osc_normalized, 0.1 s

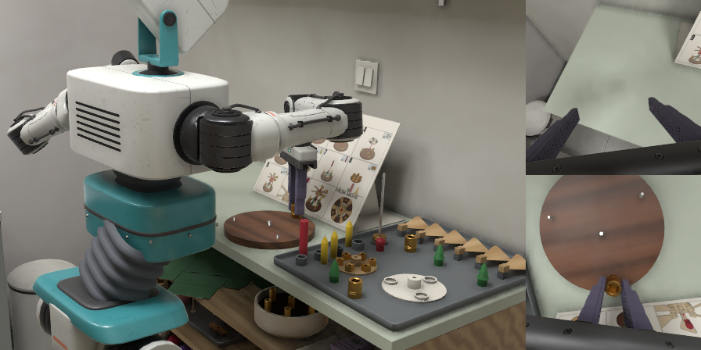R 501 42 45, 0 0 -100, 36 93 0, 28. L 371 474 159, 47 17 -87, 34 -94 0, 128. Base. Camera -683 -1168 618, 64 72 -28, 75 -66 2

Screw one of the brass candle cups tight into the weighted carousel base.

[0.000, 0.000, 0.000, 0.001, 0.000, -0.331, 0.61, 0.000, 0.000, 0.000, 0.000, 0.000, 0.000, -1.00, 0.000, 0.000, 0.000]
